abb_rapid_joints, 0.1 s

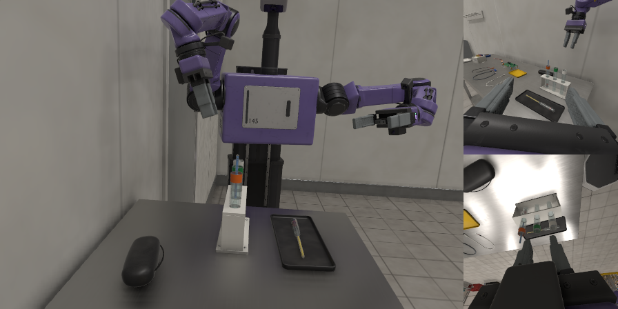R joints 150 -13 -25 79 73 -95 106, 574 -240 289, 13 32 -94, -97 24 -5, 33. L joints 143 78 33 117 17 -33 82, 525 185 269, 47 -88 -10, -88 -45 -18, 94. Torso joints 693. Camera 1459 -286 397, -97 11 -23, 10 99 5
T_ROB_R: MoveAbsJ [150.4,-13.1,-25.5,79.1,73.0,-95.4,106.5], vmax, fine, tool0;
T_ROB_R: g_MoveTo 33.1;
T_ROB_L: MoveAbsJ [143.2,78.3,33.3,117.3,17.1,-32.6,82.3], vmax, fine, tool0;
T_ROB_L: g_MoveTo 94.0;
Set_torso [692.9];

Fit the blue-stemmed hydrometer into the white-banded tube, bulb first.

T_ROB_R: MoveAbsJ [147.8,-13.5,-22.2,72.9,65.5,-97.2,103.2], vmax, fine, tool0;
T_ROB_L: MoveAbsJ [143.2,78.3,33.3,117.3,17.2,-32.7,82.2], vmax, fine, tool0;
